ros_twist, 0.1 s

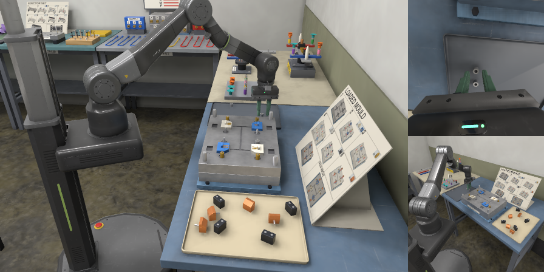R 721 26 40, -1 0 -100, -97 24 1, 28. Base. Camera 104 -1207 687, 23 84 -49, 96 -28 -2

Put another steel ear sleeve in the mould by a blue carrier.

twist: {linear: {x: 0.005, y: 0.001, z: -0.006}, angular: {x: 0.00, y: 0.00, z: 0.00}}
gripper: {position: 0.028}
cmd_vel: {linear: {x: 0.000, y: 0.000}, angular: {z: 0.00}}
